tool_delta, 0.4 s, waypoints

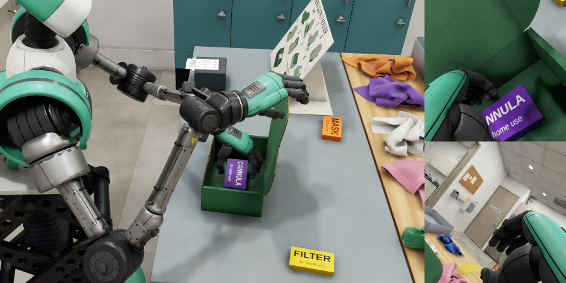R 165 552 873, 65 66 38, 56 -75 35, 32, tips 15 23 124, 21 70 125, 4 71 125, -13 71 122, -27 73 109. L 86 871 1035, -1 100 -1, -99 -1 14, 69, tips 15 -5 124, 21 -88 125, 4 -89 126, -13 -89 122, -27 -90 109. Base. Camera 1719, 1 60 80, 100 -2 0

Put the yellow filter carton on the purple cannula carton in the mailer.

R473474532519508483550t500473500i500527500m500527500r500526500l500523497 L481503430500500500501t500500500m500500500r500500500l500499500 B500500500
